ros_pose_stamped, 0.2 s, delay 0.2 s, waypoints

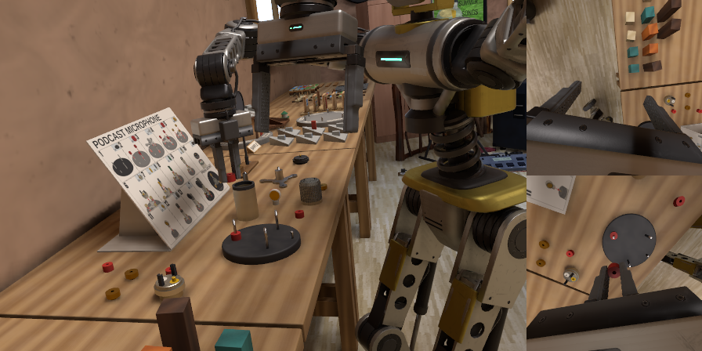R 457 -69 994, 0 1 -100, -99 -17 -1, 19. L 443 324 1148, 22 17 -96, 62 -79 0, 110. Base. Camera 658 856 1256, -27 -92 -28, -94 32 -13
right_pose: {position: {x: 0.4569, y: -0.0692, z: 0.9937}, orientation: {x: -0.765, y: 0.644, z: 0.003, w: 0.007}}
right_gripper: {position: 0.0194}
left_pose: {position: {x: 0.4428, y: 0.3238, z: 1.1483}, orientation: {x: -0.936, y: -0.324, z: -0.130, w: 0.043}}
left_gripper: {position: 0.1100}
base: {forward: 0.0000, left: 0.0000, turn_left: 0.000}

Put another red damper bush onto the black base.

right_gripper: {position: 0.0096}
left_pose: {position: {x: 0.4428, y: 0.3238, z: 1.1483}, orientation: {x: -0.937, y: -0.323, z: -0.130, w: 0.044}}
base: {forward: -0.0500, left: -0.0032, turn_left: 0.128}
